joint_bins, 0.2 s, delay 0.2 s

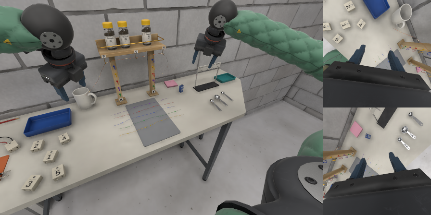R joints 72 85 -50 126 -98 96 84, 610 -514 251, 37 -12 -92, -68 -71 -18, 66. L joints 113 33 -94 124 -92 90 130, 633 17 250, 38 7 -92, 61 -77 19, 66. Torso joints 583. Camera 136 -45 504, 68 -37 -63, -48 -88 0

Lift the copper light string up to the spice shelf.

128 128 128 128 128 128 128 153 128 128 128 128 128 128 128 153 128
